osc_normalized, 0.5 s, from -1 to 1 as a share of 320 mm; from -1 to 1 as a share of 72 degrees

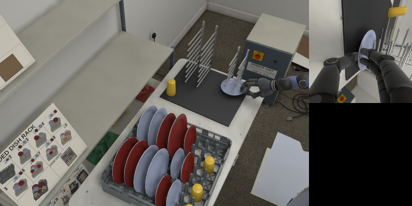R 902 -390 789, 68 41 -60, 52 31 80, 0, tips 0 -13 176, 15 8 177, -15 8 177. Base. Camera -47 712 2219, 59 -30 -75, -47 -88 -1

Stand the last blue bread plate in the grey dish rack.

[-0.197, -0.047, 0.206, -0.089, 0.140, 0.029, 1.00, 0.000, 0.000, 0.000, 0.000, 0.000, 0.000, 0.000, 0.000, 0.000, 0.000, 0.000, 0.001]
